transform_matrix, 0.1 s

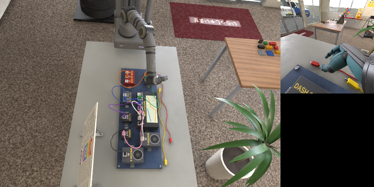R 419 267 49, -64 -2 -77, -4 100 0, 15, tips 12 20 104, 13 59 105, 5 36 62. Base. Camera 1259 -26 1184, -51 10 -85, 1 99 11
matrix: -0.769 -0.040 -0.638 0.419 -0.032 0.999 -0.024 0.267 0.638 0.002 -0.770 0.049; gripper: 0.015; thumb: 0.012 0.020 0.104; index: 0.013 0.059 0.105; middle: 0.005 0.036 0.062
base: 0.000 0.000 0.000

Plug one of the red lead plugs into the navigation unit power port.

matrix: -0.774 -0.063 -0.630 0.390 -0.051 0.998 -0.037 0.266 0.631 0.003 -0.775 0.022; thumb: 0.012 0.021 0.104; index: 0.013 0.058 0.106
